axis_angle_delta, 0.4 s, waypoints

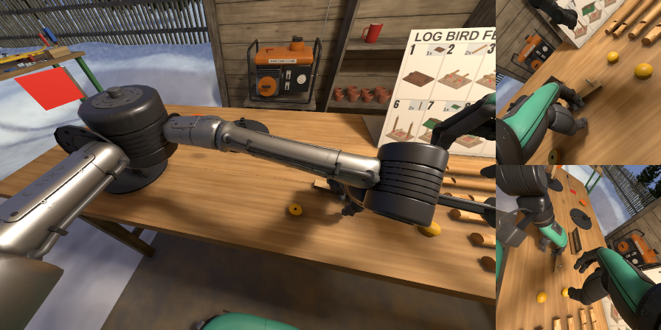R 454 -267 157, -1 0 -100, 57 82 -1, 38, tips 15 20 125, 24 74 125, 6 73 125, -10 40 66, -21 39 60. L 437 -140 24, 0 0 -100, -98 22 0, 20, tips 15 -30 125, 24 -66 126, 6 -65 127, -10 -40 65, -21 -39 60. Base. Head 11 30. Camera 216 18 354, 67 17 -72, 19 -98 -6

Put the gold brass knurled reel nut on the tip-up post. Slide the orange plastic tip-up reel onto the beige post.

right position: -0.1 0.0 0.0; gripper: 3.9; thumb: 0.0 -0.1 0.0; index: 0.0 -0.1 0.0; middle: 0.0 0.0 0.0; ring: -0.1 0.0 0.0; little: 0.0 0.0 0.0
left position: -0.5 0.1 1.1; rotation: 0.56 0.76 0.33 0.1; gripper: 1.8; index: -0.1 0.3 -0.1; middle: 0.0 0.2 -0.1; ring: 0.0 0.0 0.0; little: 0.0 0.0 0.0
base: 0.0 0.0 0.0
head: -0.1 0.0
